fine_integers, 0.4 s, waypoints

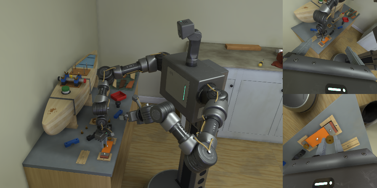R 529 -173 98, 0 0 -100, 82 57 0, 25. L 457 87 487, 0 -82 -57, -100 1 -3, 110. Base. Camera 938 1053 1273, -41 -75 -52, -89 46 4
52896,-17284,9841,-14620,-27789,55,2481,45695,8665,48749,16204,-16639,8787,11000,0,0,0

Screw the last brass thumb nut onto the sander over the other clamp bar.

53022,-17044,8222,-14416,-27904,35,1365,45674,8553,48775,16208,-16644,8783,11000,8,-1,3
